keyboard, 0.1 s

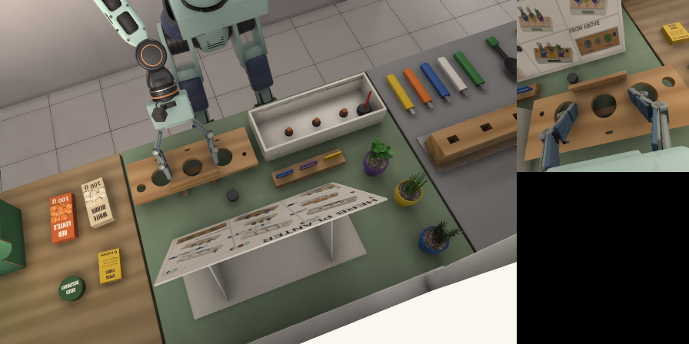R -214 844 404, 20 77 -60, -94 -1 -33, 107. Base. Camera 891, -5 91 41, 100 5 0

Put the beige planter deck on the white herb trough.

> a1 r19 s2 e2 x11
